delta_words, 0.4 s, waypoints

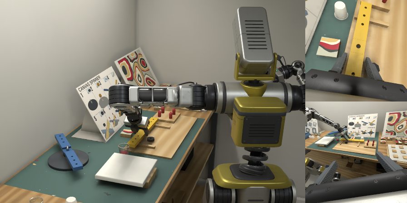R 530 602 1896, -94 34 -2, -6 -11 99, 110. L -47 836 1782, 20 82 55, 94 0 -34, 51. Base. Camera 877, 0 35 94, 100 -1 0

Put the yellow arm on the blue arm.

R right 0 L right 1 down 8 away 2 tipaway 0 B500500500
